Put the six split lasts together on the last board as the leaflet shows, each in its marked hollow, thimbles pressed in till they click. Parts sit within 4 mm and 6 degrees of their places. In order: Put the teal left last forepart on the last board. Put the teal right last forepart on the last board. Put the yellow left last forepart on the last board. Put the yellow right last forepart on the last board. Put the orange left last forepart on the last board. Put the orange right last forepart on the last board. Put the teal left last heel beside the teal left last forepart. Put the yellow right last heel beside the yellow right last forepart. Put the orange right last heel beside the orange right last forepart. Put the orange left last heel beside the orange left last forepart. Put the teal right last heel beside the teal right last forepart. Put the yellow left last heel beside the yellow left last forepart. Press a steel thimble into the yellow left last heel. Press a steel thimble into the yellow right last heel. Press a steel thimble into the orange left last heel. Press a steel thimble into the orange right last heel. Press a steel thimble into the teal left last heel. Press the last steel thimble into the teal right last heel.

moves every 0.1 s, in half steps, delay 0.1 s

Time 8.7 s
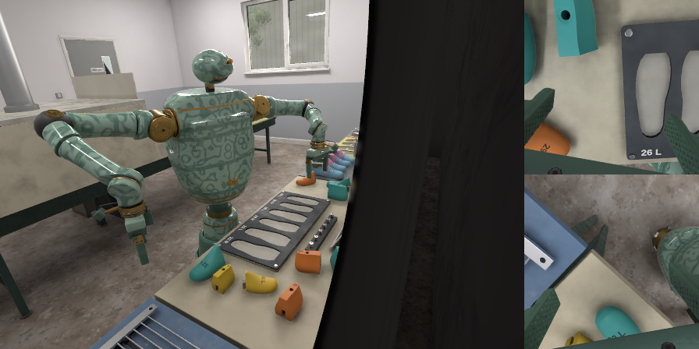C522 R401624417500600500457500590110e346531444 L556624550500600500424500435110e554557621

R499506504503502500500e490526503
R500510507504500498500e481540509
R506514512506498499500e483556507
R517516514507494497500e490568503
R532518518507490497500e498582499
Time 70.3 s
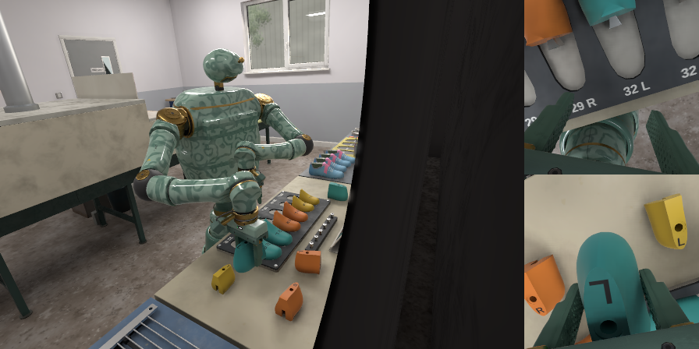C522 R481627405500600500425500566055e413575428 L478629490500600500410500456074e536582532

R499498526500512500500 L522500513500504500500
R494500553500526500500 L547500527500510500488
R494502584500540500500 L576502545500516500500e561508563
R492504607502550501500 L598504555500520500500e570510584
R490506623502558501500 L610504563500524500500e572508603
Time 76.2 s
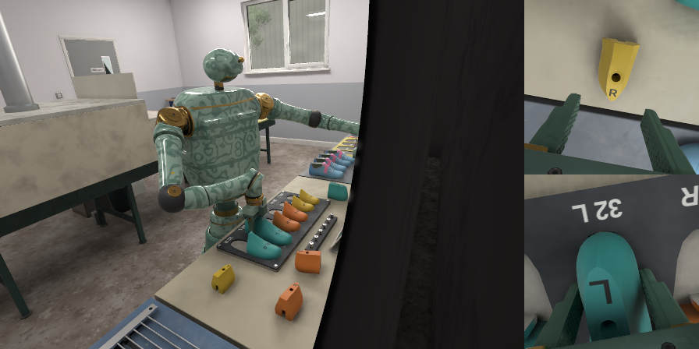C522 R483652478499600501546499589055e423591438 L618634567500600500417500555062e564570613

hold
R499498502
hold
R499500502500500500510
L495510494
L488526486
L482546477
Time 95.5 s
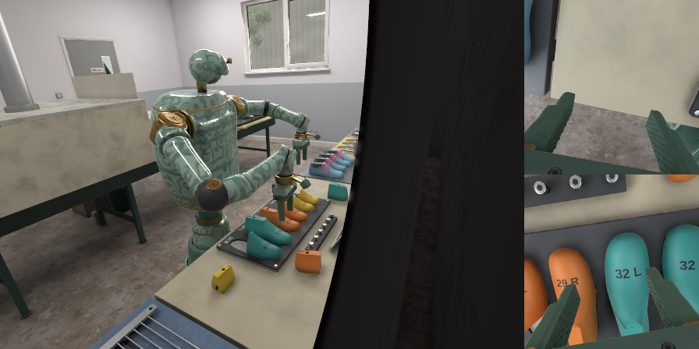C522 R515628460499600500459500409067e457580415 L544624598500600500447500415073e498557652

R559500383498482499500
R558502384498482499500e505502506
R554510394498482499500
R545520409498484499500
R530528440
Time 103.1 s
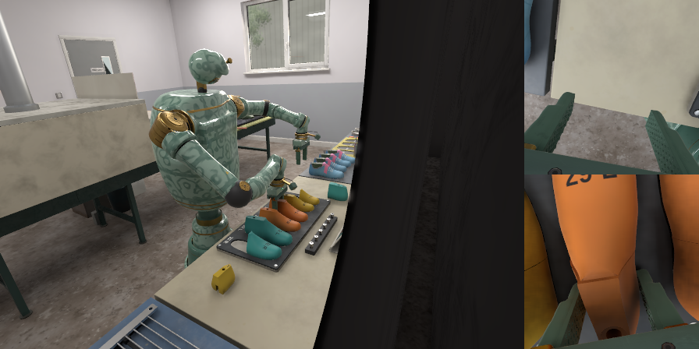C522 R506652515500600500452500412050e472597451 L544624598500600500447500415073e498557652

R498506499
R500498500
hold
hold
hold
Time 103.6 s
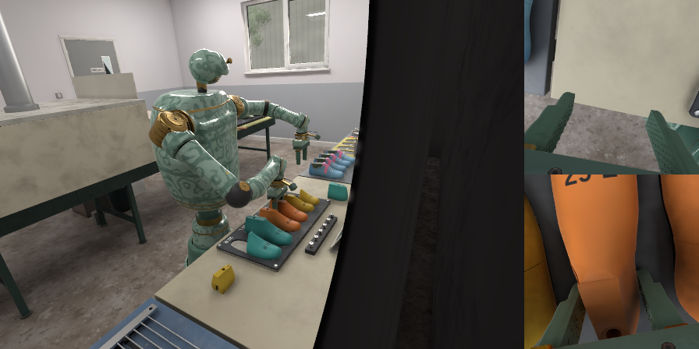C522 R506652515500600500452500412050e472597451 L544624598500600500447500415073e498557652

hold
hold
R500500500500500500510 L510502483
L525508461500502500500
L543514437500504500500
R500496500 L553518420500504500500
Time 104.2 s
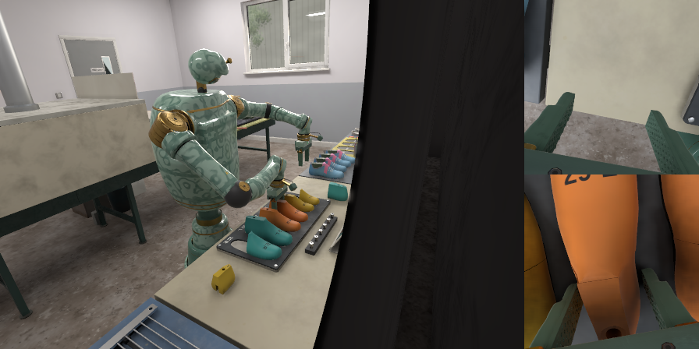C522 R506652515500600500452500412060e472597451 L549626591499600500446500416073e504563647

R500474500 L562520407500504500500
R498448499 L565520402501504498500
R498416496 L566520400500504497500
R495398487 L564520400500504497500
R486408451 L560518410500504497500
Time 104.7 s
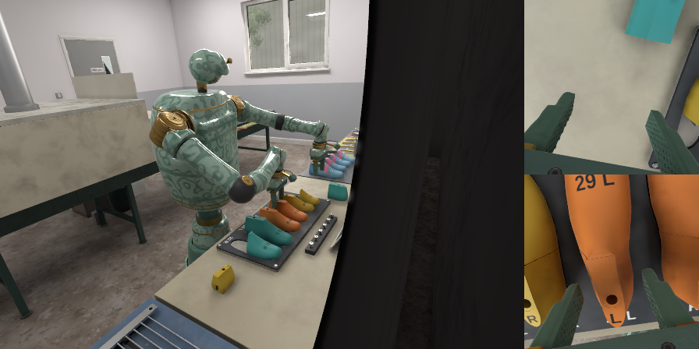C522 R506636514501600500452500412060e477588447 L566631566499600500443499418073e521575622

R474436413 L551516421500504497500
R465464387e453476397 L537510441
R462484377e430490396 L522506462
R462494374e414492400 L512502484
R462496374e407486407
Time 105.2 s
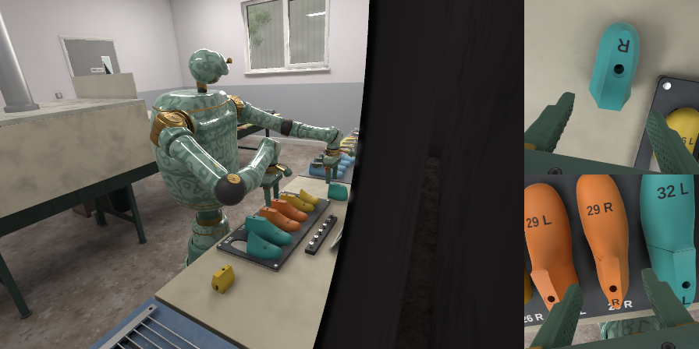C522 R498627486501600501452501412060e464581422 L574634552500600500442500419073e526578606

R460496373e400484414 L500498500500500500500
R461496372e393480423
R463496373 L500500500
R463496373
R462496374
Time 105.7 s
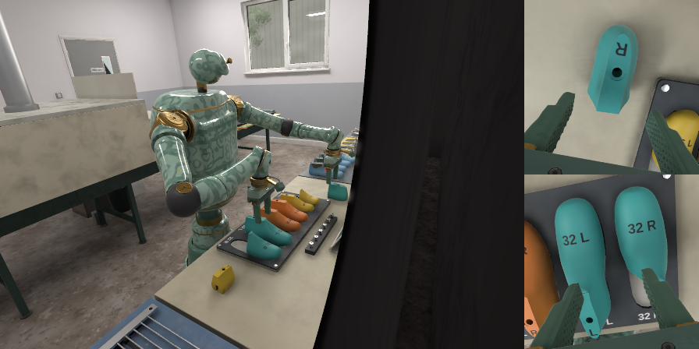C522 R489626454500600501452501412060e436575403 L575634552500600500442500419073e526578606

R460494373
R462494374
R462494377
R465494384
R470494397
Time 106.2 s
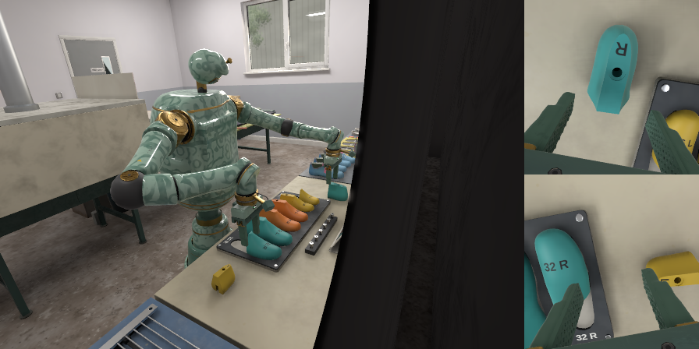C522 R479625422500600501452501412060e411562396 L575634552500600500442500419073e526578606

R477496425
R485498452
R493498478
R497498493
hold
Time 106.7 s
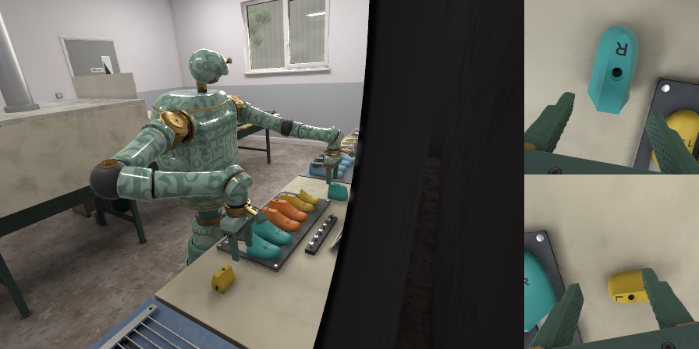C522 R476624410500600500452500412060e406557396 L575634552500600500442500419073e526578606

hold
L508514496
L516530492
L523550485500502500500
L526562484
L519566487
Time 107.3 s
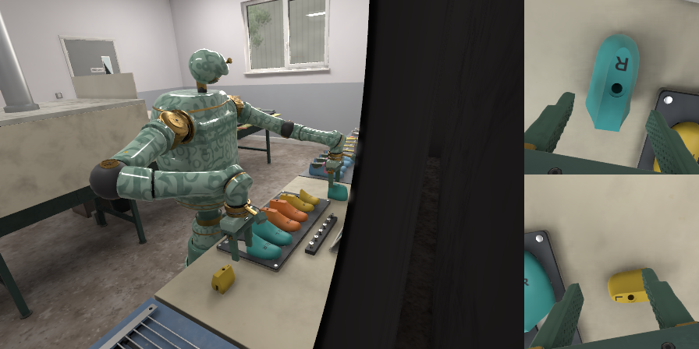C522 R476624410500600500452500412060e406557396 L578642550499600500441499419073e526581598

L510560493
L504544498
L502528501500500497492
L500514500
hold
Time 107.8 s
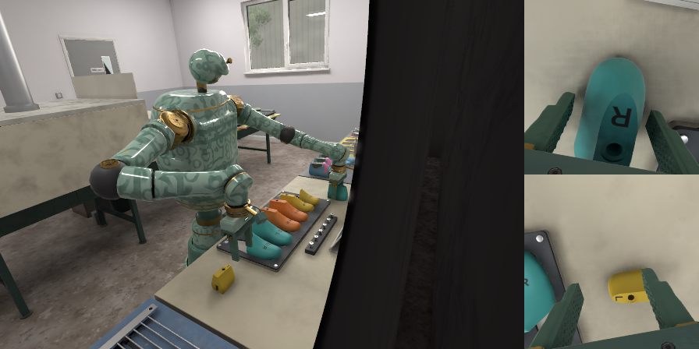C522 R476624410500600500452500412060e406557396 L581654549500600500441500419065e525584593

hold
L499498502500500500483
hold
hold
hold
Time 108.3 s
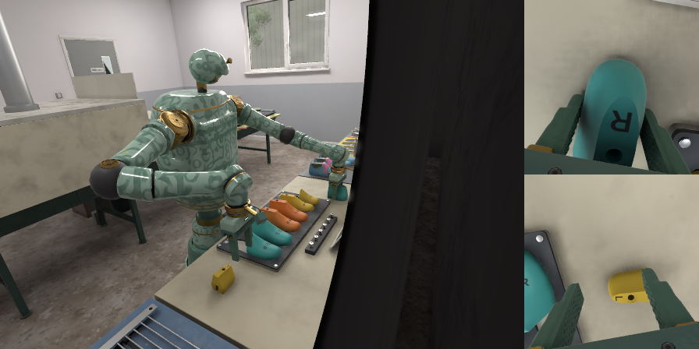C522 R476624410500600500452500412060e406557396 L581654549500600500441500419055e525585593

L500498500
L500498500500500500490
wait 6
L498476499
L498454499
L500426500
L500410500
L500404500
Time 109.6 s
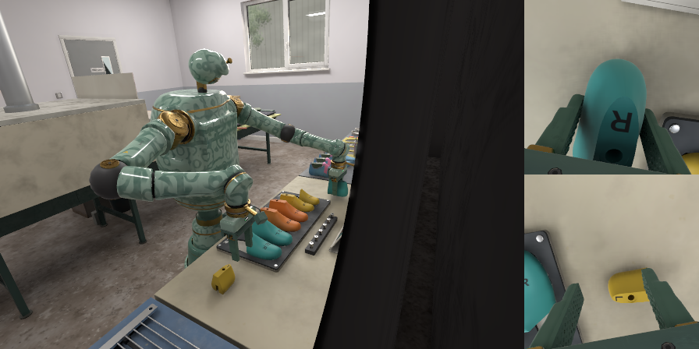C522 R476624410500600500452500412060e406557396 L581643548500600500441500419055e527580597

L499412502
L499434502
L500458500
L500480500
hold
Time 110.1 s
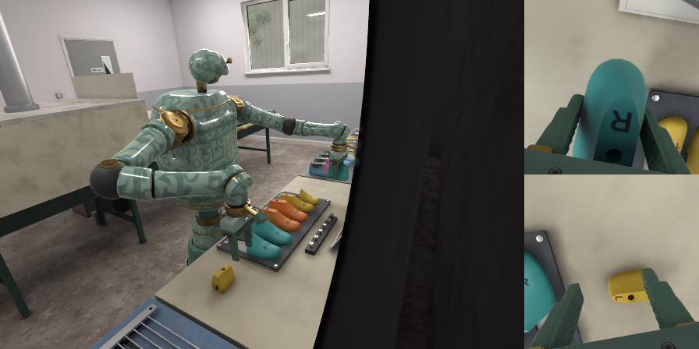C522 R476624410500600500452500412060e406557396 L581627548500600500441500419055e529574599

hold
hold
B500498499
B498492495
B496483489
B494473483
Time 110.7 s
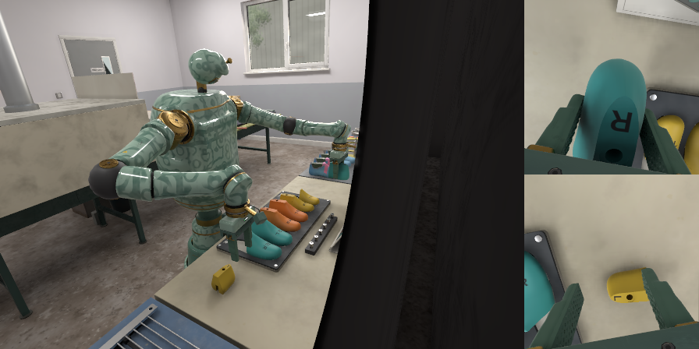C522 R474624408500600500451500413060e402557393 L580627546500600500440499420055e528574595

B493466479
B491460475
B490455472
B489452470
L497496498 B489452470
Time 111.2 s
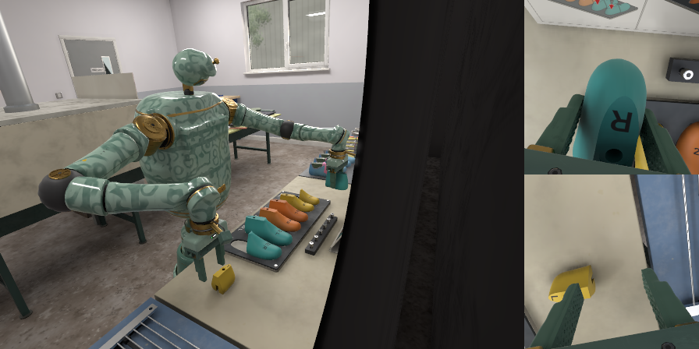C522 R451624387500600500444500417060e377557378 L569626515500600500434500425055e522574567

B489454471
B490457473
B491462477
B493469481
B495478486
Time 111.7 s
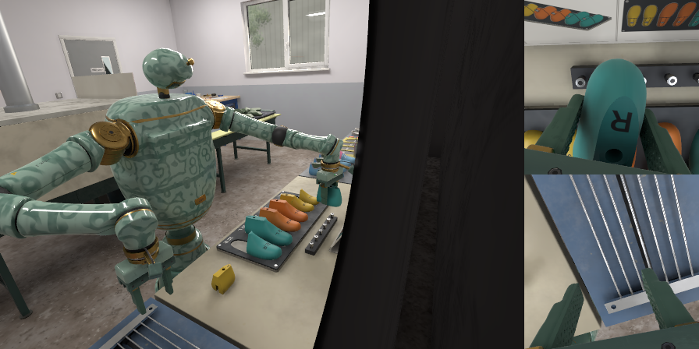C522 R424625366500600500436500423060e350557365 L553626482500600500427500432055e512574540

B498487492
hold
hold
hold
hold
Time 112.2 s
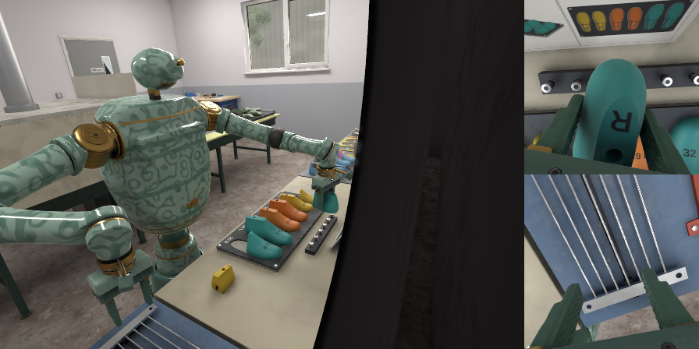C522 R418624362500600500434500425060e346557363 L550626475500600500425500434055e510574536

hold
hold
hold
L484498498500514500500
L466498496500530500500
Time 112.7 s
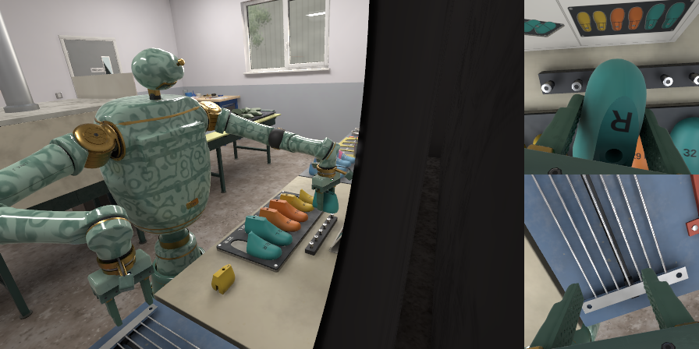C522 R418624362500600500434500425060e347557363 L550626475500600500425500434055e510574536

L449498493500548500500
L437500492500562500500
L428500490500572500500
L425500488500574500500
L425500488500574503500
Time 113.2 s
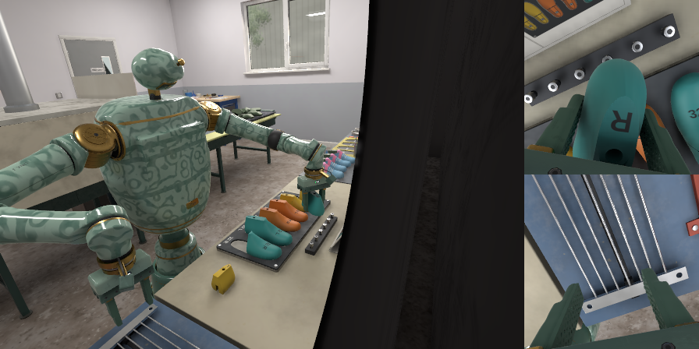C522 R418624362500600500434500425060e347557363 L535626473501600500402501480055e509578541

L424500490500574503500
L424500490500574500500
L422500489500574500500
L423500487500574500500e490522490
L423500487502574501500
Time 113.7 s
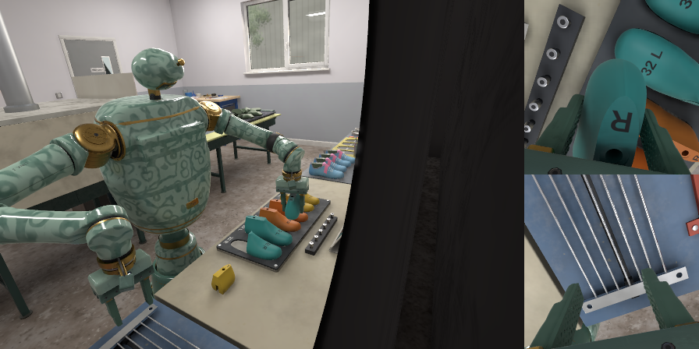C522 R418624362500600500434500425060e347557363 L515627470501600500411501546055e507582541

L425500488502574501500
L425500488500574500500
L425500488500574500500
L422500489500574500500e486522478
L425500488500574500500e484524474
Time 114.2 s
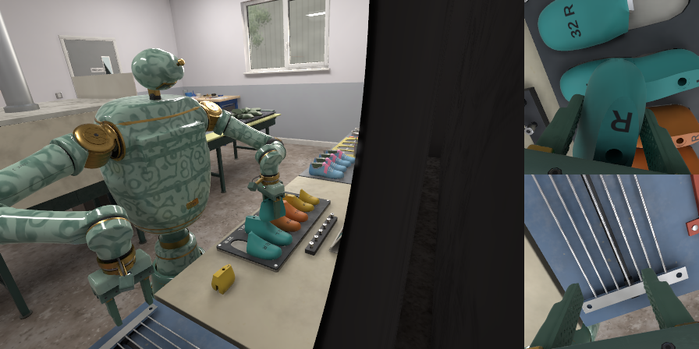C522 R418624362500600500434500425060e347557363 L495627467501600500460500591055e504586536

L425500488500574500500e484522471
L425500488502574501500
L425500488502574501500
L425502488500572500500
L430512487499570502500e472532467
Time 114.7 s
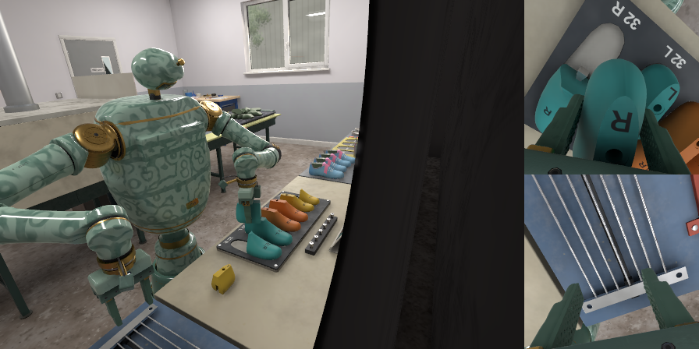C522 R418624362500600500434500425060e347557363 L475628464501600500526499597055e500591528

L458542483499556502500e451556482
L488570479500536500500e437570499
L504566483500518500500
L510546490
L511522495
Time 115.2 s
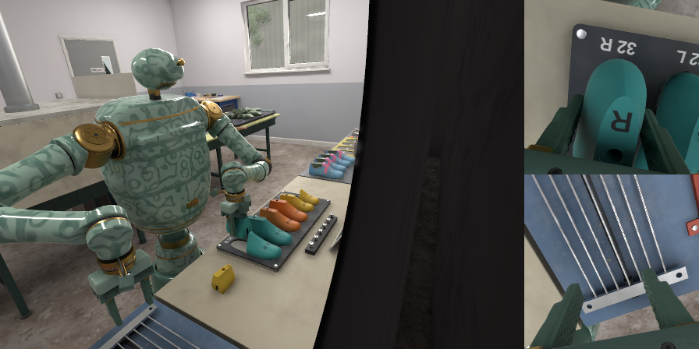C522 R418624362500600500434500425060e347557363 L469640459500600501560500580055e488604526

L506508499
hold
hold
hold
L503500500
L504504498
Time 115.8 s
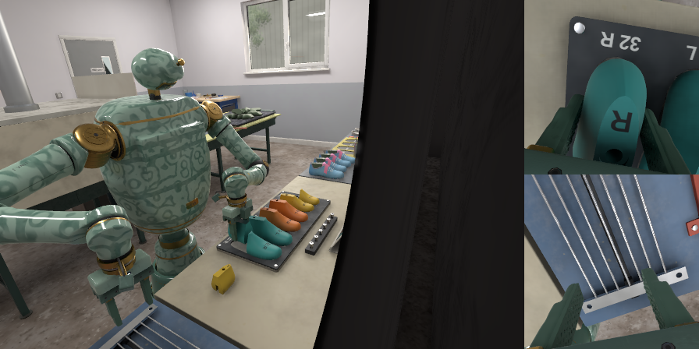C522 R418624362500600500434500425060e347557363 L470642459500600500559500581055e487605526

L504506498
L501508498
L501508498498500499500
L500510500
L499510502
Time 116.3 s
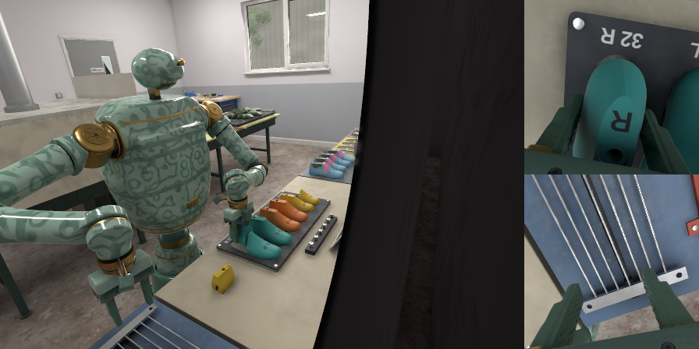C522 R418624362500600500434500425060e347557363 L471645458501600500559500581055e486606527

L499510502
L500510500
L500510500
L500508500
L500508500e489508502
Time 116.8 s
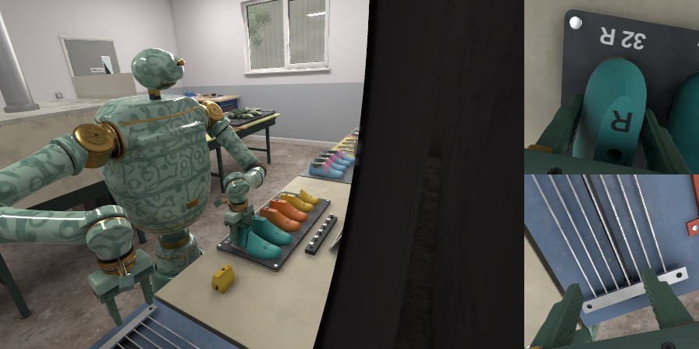C522 R418624362500600500434500425060e347557363 L470648458501600500559500581055e484607528

L500510500
L500510500
L500510500
L500510500
L500510500
